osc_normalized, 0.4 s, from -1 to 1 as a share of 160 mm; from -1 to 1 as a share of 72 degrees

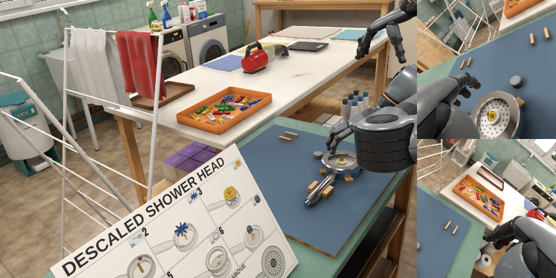R 505 11 314, 0 0 -100, 100 0 0, 96, tips 17 -13 122, 29 106 123, 6 107 125, -18 107 121. L 476 147 92, 0 0 -100, -76 -65 0, 96, tips 17 36 108, 32 -129 107, 6 -129 109, -20 -125 108. Base. Camera 40 1001 633, 71 -54 -46, -65 -75 -13

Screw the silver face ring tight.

[0.000, 0.000, 0.000, 0.000, 0.000, 0.000, -1.00, 0.000, 0.000, 0.000, 0.000, 0.000, 0.000, 0.000, 0.000, 0.000, 0.000, 0.000, 0.000, 0.083, 0.067, -0.025, 0.017, 0.005, 0.021, -1.00, -0.001, -0.057, 0.047, -0.008, 0.062, 0.053, 0.000, 0.073, 0.057, 0.004, 0.059, 0.053, 0.000, 0.000, 0.000]
